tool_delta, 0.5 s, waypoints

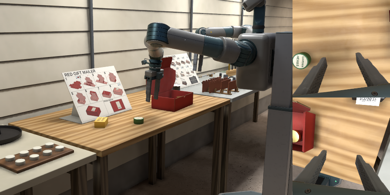R 361 322 2489, -10 98 -14, 55 18 82, 72. L 35 422 1975, -8 99 6, 56 -1 83, 72. Base. Camera 534, 0 21 98, 100 0 0

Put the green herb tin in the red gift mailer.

R500499500 L493360530501500501500 B500500500
